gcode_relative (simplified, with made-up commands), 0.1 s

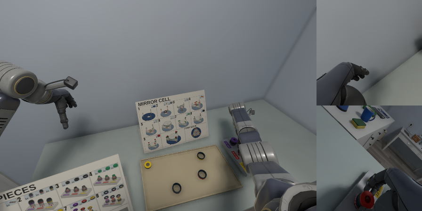R 425 -567 62, -1 0 -100, -98 -21 1, 29, tips 17 24 124, 24 68 125, 6 68 125, -10 43 56, -22 42 51. L 568 210 364, 0 0 -100, -100 0 0, 96, tips 15 12 123, 21 -106 124, 4 -106 125, -13 -107 122, -28 -104 102. Base. Camera 117 -21 716, 76 -19 -63, -24 -97 0

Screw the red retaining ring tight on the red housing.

T1 G91 G1 X0.2 Y-0.5 Z1.6 A0.0 B-0.1 C4.1 S32.0
T1 M100 (thumb) 0.0 -1.9 0.1
T1 M100 (index) -0.5 1.8 0.1
T1 M100 (middle) -0.1 1.5 0.1
